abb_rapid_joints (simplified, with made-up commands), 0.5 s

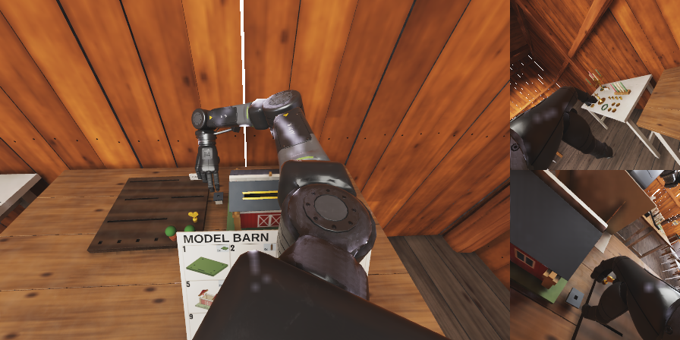R joints 90 67 -111 66 -51 93 52, 377 -468 919, 0 0 -100, -52 85 0, 52, tips 15 14 124, 24 80 125, 6 81 125, -10 40 66, -22 39 60. L joints 144 92 -102 122 85 -64 25, 406 367 1288, 49 -8 -87, -85 15 -50, 89, tips 15 6 124, 23 -97 127, 7 -99 126, -10 -40 66, -21 -39 60. Torso joints 338. Base. Head -64 42. Camera 33 -76 1437, 31 -67 -67, -90 -43 1
T_ROB_R: MoveAbsJ [90.5,66.9,-111.0,65.7,-51.0,93.2,51.7], v10, fine, tool0;
T_ROB_R: g_MoveTo 52.0;
T_ROB_R: Set_thumb [15.2,13.5,124.1];
T_ROB_R: Set_index [23.7,80.4,125.5];
T_ROB_R: Set_middle [6.3,80.7,125.2];
T_ROB_R: Set_ring [-9.9,40.0,66.2];
T_ROB_R: Set_little [-21.6,38.9,60.0];
T_ROB_L: MoveAbsJ [144.5,91.8,-102.0,122.3,84.9,-64.0,25.5], v10, fine, tool0;
T_ROB_L: g_MoveTo 88.9;
T_ROB_L: Set_thumb [14.7,5.7,124.3];
T_ROB_L: Set_index [23.2,-97.1,126.9];
T_ROB_L: Set_middle [6.5,-99.3,125.6];
T_ROB_L: Set_ring [-9.8,-40.2,66.2];
T_ROB_L: Set_little [-21.3,-39.1,59.9];
Set_torso [338.2];
Set_base [0.0,0.0,0.0];
Set_head [-64.2,42.0];

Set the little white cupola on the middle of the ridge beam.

T_ROB_R: MoveAbsJ [83.2,63.9,-111.1,61.5,-49.7,88.1,46.9], v150, fine, tool0;
T_ROB_R: g_MoveTo 52.1;
T_ROB_R: Set_thumb [15.4,13.7,124.3];
T_ROB_R: Set_index [23.7,79.9,125.6];
T_ROB_R: Set_middle [6.3,81.3,125.4];
T_ROB_R: Set_ring [-10.0,40.1,66.0];
T_ROB_R: Set_little [-21.4,39.7,59.5];
T_ROB_L: g_MoveTo 89.6;
T_ROB_L: Set_thumb [14.9,6.1,124.0];
T_ROB_L: Set_index [23.5,-101.6,124.8];
T_ROB_L: Set_middle [6.8,-99.8,125.5];
T_ROB_L: Set_ring [-9.8,-40.2,66.3];
T_ROB_L: Set_little [-21.0,-39.1,60.1];
Set_base [0.0,-0.2,0.0];
Set_head [-64.1,42.0];
